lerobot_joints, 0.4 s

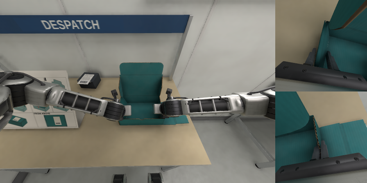R joints 69 43 -104 119 29 -72 92, 427 -143 838, 53 0 -85, 0 -100 0, 3. L joints 79 28 -113 118 34 -77 106, 415 78 850, 54 0 -84, 0 -100 0, 34. Torso joints 437. Base. Head -1 46. Camera 120 -2 1312, 70 -2 -72, -3 -100 0
{"right_j1.pos": 69.3, "right_j2.pos": 43.2, "right_j3.pos": -104.3, "right_j4.pos": 119.4, "right_j5.pos": 28.5, "right_j6.pos": -72.3, "right_j7.pos": 92.4, "right_grip.pos": 2, "left_j1.pos": 79.0, "left_j2.pos": 28.2, "left_j3.pos": -113.5, "left_j4.pos": 118.2, "left_j5.pos": 33.5, "left_j6.pos": -76.6, "left_j7.pos": 106.2, "left_grip.pos": 31, "t1.pos": 437.2, "forward.pos": 0.0, "left.pos": 0.0, "turn_left.pos": 0.0, "pan.pos": -1.4, "tilt.pos": 45.8}

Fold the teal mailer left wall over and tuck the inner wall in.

{"right_j1.pos": 68.5, "right_j2.pos": 43.0, "right_j3.pos": -104.9, "right_j4.pos": 119.0, "right_j5.pos": 27.0, "right_j6.pos": -71.5, "right_j7.pos": 92.9, "right_grip.pos": 0, "left_j1.pos": 79.2, "left_j2.pos": 30.0, "left_j3.pos": -113.8, "left_j4.pos": 119.4, "left_j5.pos": 32.5, "left_j6.pos": -76.4, "left_j7.pos": 106.0, "left_grip.pos": 14, "t1.pos": 436.6, "forward.pos": 0.0, "left.pos": 0.0, "turn_left.pos": 0.0, "pan.pos": -1.5, "tilt.pos": 45.8}
